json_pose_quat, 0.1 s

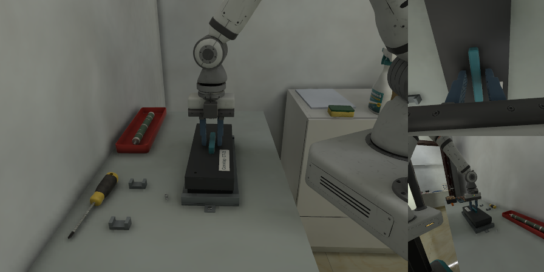R 306 380 85, 0 0 -100, -46 -89 0, 30. Base. Camera -323 661 422, 84 -35 -43, -39 -92 -2
{"arm": {"position": [0.306, 0.380, 0.085], "rotation": [0.001, -0.971, 0.239, 0.003], "gripper": 0.030}, "base": [0.000, 0.000, 0.000]}

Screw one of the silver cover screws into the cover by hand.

{"arm": {"position": [0.306, 0.380, 0.091]}}
